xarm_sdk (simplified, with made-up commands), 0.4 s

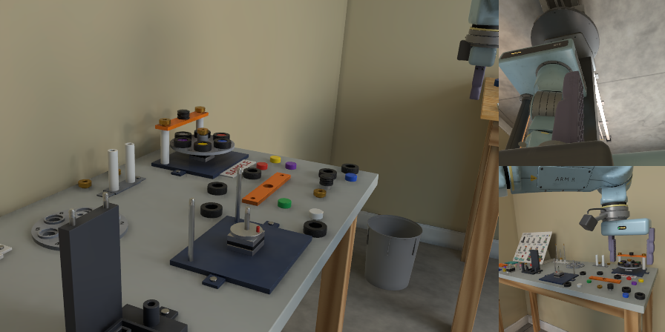R 395 -196 209, 0 0 -100, 0 -100 0, 72. Base. Camera 379 870 367, 39 -86 -32, -90 -43 5
arm.set_servo_cartesian([395.1, -196.0, 209.0, 180.0, 0.0, 0.0])
arm.set_gripper_position(850)
base.move(0.0, 0.0, 0.0)

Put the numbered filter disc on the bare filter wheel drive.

arm.set_servo_cartesian([395.9, -195.7, 208.7, 180.0, 0.0, 0.0])
base.move(79.3, 0.9, -0.1)
